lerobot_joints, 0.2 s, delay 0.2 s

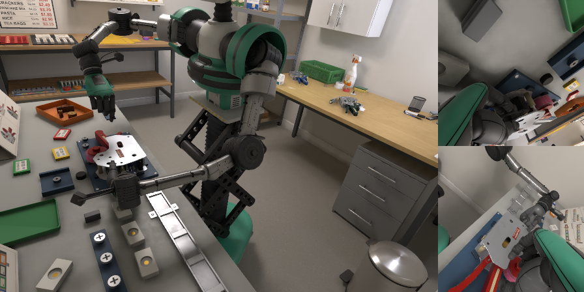R joints 97 50 -101 107 116 -53 -47, 422 -66 123, 0 1 -100, -5 100 1, 21, tips 15 22 124, 15 72 126, 6 43 74, -10 40 66, -22 39 60. L joints 29 27 -14 72 93 -98 91, 475 133 53, -17 -97 17, 6 16 98, 0, tips 15 -42 124, 23 -53 124, 6 -53 125, -10 -43 56, -22 -42 51. Torso joints 300. Base. Camera 632 815 537, -54 -67 -51, -81 58 10
{"right_j1.pos": 97.3, "right_j2.pos": 50.0, "right_j3.pos": -100.9, "right_j4.pos": 107.0, "right_j5.pos": 116.2, "right_j6.pos": -52.8, "right_j7.pos": -46.9, "right_grip.pos": 22, "right_thumb_x.pos": 14.7, "right_thumb_y.pos": 21.9, "right_thumb_z.pos": 124.2, "right_index_x.pos": 15.1, "right_index_y.pos": 72.3, "right_index_z.pos": 125.6, "right_middle_x.pos": 6.4, "right_middle_y.pos": 43.2, "right_middle_z.pos": 74.1, "right_ring_x.pos": -9.7, "right_ring_y.pos": 40.4, "right_ring_z.pos": 65.7, "right_little_x.pos": -21.6, "right_little_y.pos": 39.1, "right_little_z.pos": 59.6, "left_j1.pos": 29.3, "left_j2.pos": 27.0, "left_j3.pos": -14.2, "left_j4.pos": 71.6, "left_j5.pos": 93.2, "left_j6.pos": -97.5, "left_j7.pos": 90.7, "left_grip.pos": 0, "left_thumb_x.pos": 14.5, "left_thumb_y.pos": -41.8, "left_thumb_z.pos": 124.1, "left_index_x.pos": 23.4, "left_index_y.pos": -52.7, "left_index_z.pos": 124.4, "left_middle_x.pos": 5.9, "left_middle_y.pos": -53.2, "left_middle_z.pos": 125.2, "left_ring_x.pos": -9.8, "left_ring_y.pos": -43.3, "left_ring_z.pos": 55.7, "left_little_x.pos": -22.0, "left_little_y.pos": -41.8, "left_little_z.pos": 50.8, "t1.pos": 299.8, "forward.pos": 0.0, "left.pos": 0.0, "turn_left.pos": 0.0}

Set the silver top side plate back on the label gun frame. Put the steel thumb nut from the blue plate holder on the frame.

{"right_j1.pos": 97.3, "right_j2.pos": 50.0, "right_j3.pos": -100.9, "right_j4.pos": 107.0, "right_j5.pos": 116.3, "right_j6.pos": -52.8, "right_j7.pos": -46.9, "right_grip.pos": 21, "right_thumb_x.pos": 14.8, "right_thumb_y.pos": 22.1, "right_thumb_z.pos": 124.2, "right_index_x.pos": 15.0, "right_index_y.pos": 72.0, "right_index_z.pos": 125.5, "right_middle_x.pos": 6.1, "right_middle_y.pos": 43.4, "right_middle_z.pos": 73.4, "right_ring_x.pos": -9.8, "right_ring_y.pos": 40.4, "right_ring_z.pos": 65.8, "right_little_x.pos": -21.2, "right_little_y.pos": 39.1, "right_little_z.pos": 59.3, "left_j1.pos": 29.0, "left_j2.pos": 27.2, "left_j3.pos": -14.1, "left_j4.pos": 71.8, "left_j5.pos": 93.1, "left_j6.pos": -97.3, "left_j7.pos": 90.9, "left_grip.pos": 0, "left_thumb_x.pos": 22.8, "left_thumb_y.pos": -85.8, "left_thumb_z.pos": 95.1, "left_index_x.pos": 18.8, "left_index_y.pos": -33.4, "left_index_z.pos": 114.3, "left_middle_x.pos": 4.5, "left_middle_y.pos": -33.0, "left_middle_z.pos": 113.1, "left_ring_x.pos": -9.9, "left_ring_y.pos": -43.5, "left_ring_z.pos": 55.6, "left_little_x.pos": -21.7, "left_little_y.pos": -41.9, "left_little_z.pos": 50.8, "t1.pos": 299.8, "forward.pos": 0.0, "left.pos": -0.1, "turn_left.pos": 0.0}
